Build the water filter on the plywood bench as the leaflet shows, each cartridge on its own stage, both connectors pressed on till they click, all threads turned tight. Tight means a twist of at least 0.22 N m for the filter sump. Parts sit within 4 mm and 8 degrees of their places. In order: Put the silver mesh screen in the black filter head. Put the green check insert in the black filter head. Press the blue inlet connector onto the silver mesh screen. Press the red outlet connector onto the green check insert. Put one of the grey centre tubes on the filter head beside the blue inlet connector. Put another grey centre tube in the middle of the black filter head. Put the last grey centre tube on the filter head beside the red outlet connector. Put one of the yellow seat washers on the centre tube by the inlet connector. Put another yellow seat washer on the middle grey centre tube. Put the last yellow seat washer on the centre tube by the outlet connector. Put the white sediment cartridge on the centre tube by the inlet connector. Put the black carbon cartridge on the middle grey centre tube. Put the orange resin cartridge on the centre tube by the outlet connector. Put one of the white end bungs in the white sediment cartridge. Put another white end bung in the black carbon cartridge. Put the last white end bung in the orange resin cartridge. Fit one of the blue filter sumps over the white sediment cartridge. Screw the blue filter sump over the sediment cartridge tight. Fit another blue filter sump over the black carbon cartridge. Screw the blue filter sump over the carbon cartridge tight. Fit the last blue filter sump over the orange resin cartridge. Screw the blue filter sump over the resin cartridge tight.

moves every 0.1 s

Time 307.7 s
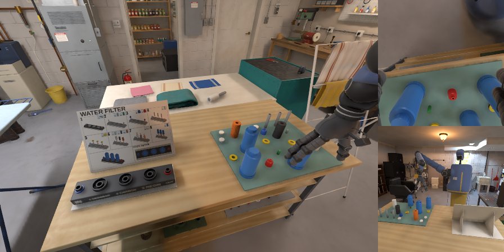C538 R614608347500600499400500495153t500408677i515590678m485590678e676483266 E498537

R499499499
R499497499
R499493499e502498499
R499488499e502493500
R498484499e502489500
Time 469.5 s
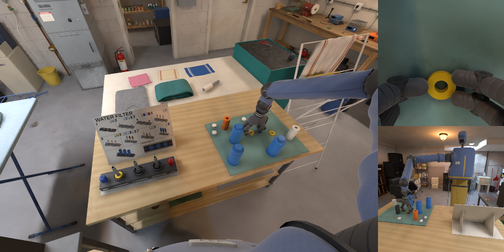C548 R609716429500600500400500492029t500472658i515523659m485524660e649563351 E491548

R499483499e500492501
R499471499e504486497
R499461498e507483495
R496452497e508481495
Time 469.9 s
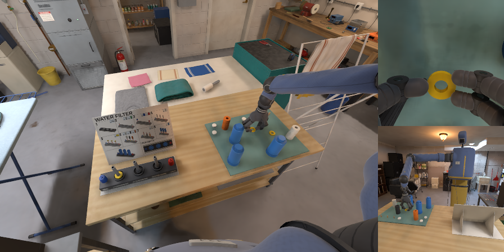C548 R609705429500600501400500492029t500472658i515523659m485524660e652556348 E491548

R492447496i500498500e508478494
R484447494e506478495
R477450490e501480498
R469456487499501500500m500497499
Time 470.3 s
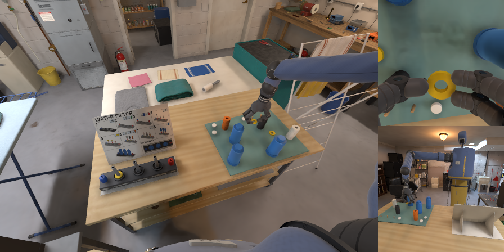C548 R604685427500600501400500492029t500472659i515522660m485524660e656546345 E491548

R462461485
R457466482499501500500
R454472481e489489510
R451478480499502500500e486490513
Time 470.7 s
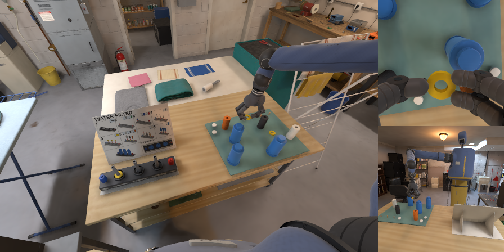C548 R586668419500600501400500494029t500472659i515522660m485524660e654539346 E491548

R449482479e483492515
R450486479499501500500
R449488479499501500500
R448490478499501500500
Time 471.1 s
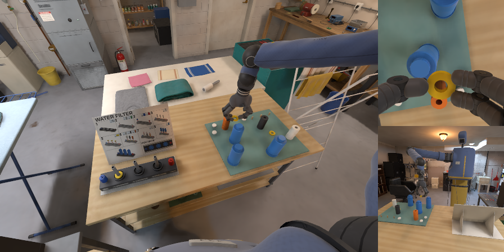C548 R564662411500600501400500497029t500472659i515522660m485524660e646537353 E491548

R449493478499502500500e474497520
R448494478e473497520
R448495478500501501500e473500519
R448496478500501501500e469502520
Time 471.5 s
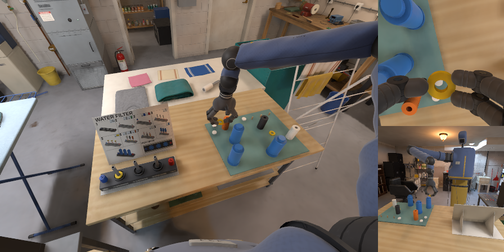C548 R541660401500600501400500499029t500472659i515522660m485524660e634535362 E491548

R449496478499501500500e466502521
R449496478499501500500e466503520
R448496478500502501500e462499519
R448496478e456485518
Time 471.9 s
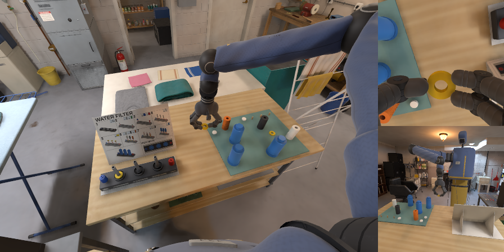C548 R522659393500600500400500501029t500472659i515522660m485524660e617535371 E491548

R447495478500501501500e453484517
R448495478500501500500e455495516
R449496478500502500500e457502515
R449496478e456502513
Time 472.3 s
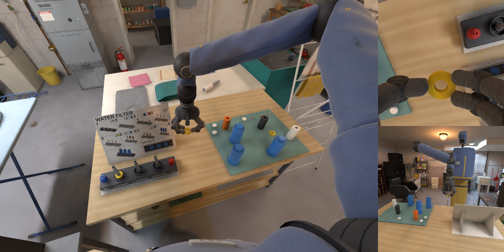C548 R500657384501600501400501503029t500472659i515522660m485524660e595530378 E491548

R448497478499501501500e455503511
R447496478499501501500e455505510
R449496478500501501500e455504508
R449496478500502501500e452500505
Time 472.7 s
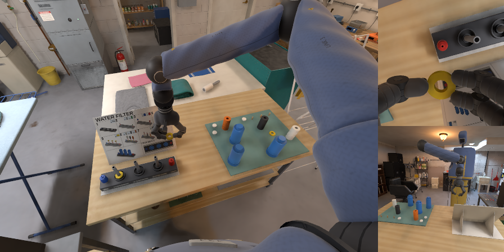C548 R475657373500600500400500505029t500472659i515522660m485524660e574531383 E491548

R448496478e445486501
R449498478500501500500e444487499
R449502478501501500500e448500499
R451509478500501501500e451511498
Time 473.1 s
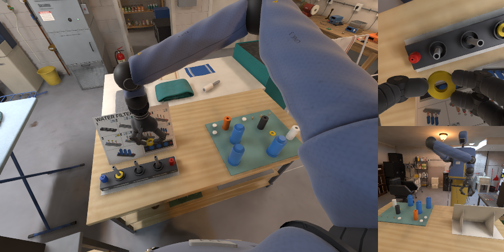C548 R455656365501600500400501508029t500472659i515522660m485524660e548527383 E491548

R453515481500501501500i500498498
R461524484500501501500
R471530487
R484527491
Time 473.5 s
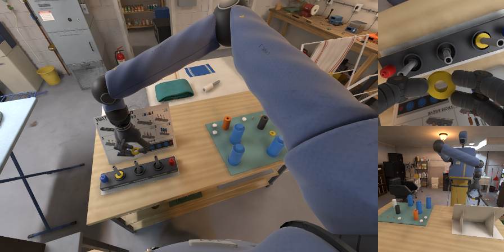C548 R436667357500600499400500509029t500472659i515522659m485524660e531536381 E491548

R493521496
R498514498e497508500
R500507499e499504500
R499502498
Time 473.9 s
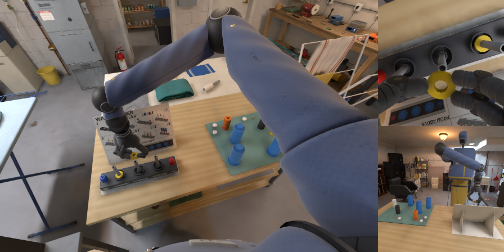C548 R434673356500600500400500509029t500472659i515522659m485524660e527540381 E491548

R499500499
R499500499500501500500
hold
hold
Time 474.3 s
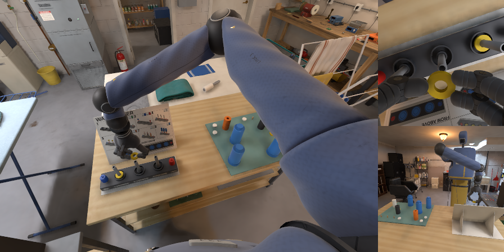C548 R434674356500600500401500510029t500472659i515522659m485524660e528541381 E491548

hold
hold
R500499498
R500500498
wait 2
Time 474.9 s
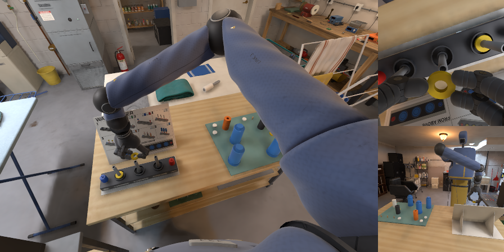C548 R434674356499600500400500510029t500472659i515522659m485524660e528541381 E491548

hold
R498504495502500498500
R496510492503500497500
R495514491503500497500
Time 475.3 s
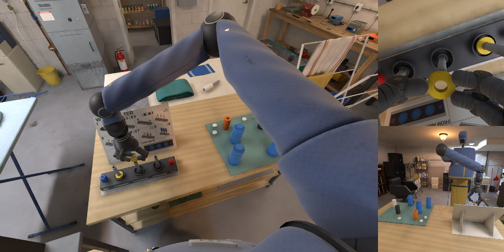C548 R433677354502600502401502510029t500472659i515522659m485524660e524542380 E491548

R497513493503500498500
R499510496
R500507499
R500507499
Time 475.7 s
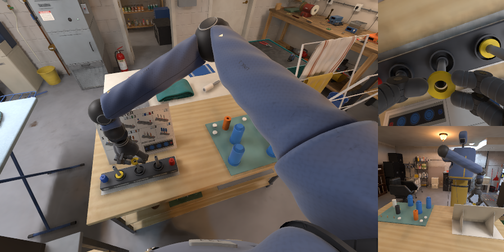C548 R433682353503600504401503510029t500472659i515522659m485524660e520546380 E491548

R500509499
R499516499e498511500
R499523498
R499528498
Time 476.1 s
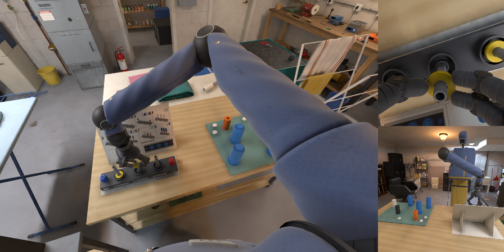C548 R433690353504600504401503510029t500472659i515522659m485524660e519550379 E491548

R499530498
R500528498e495519498
R500523498
R499515499
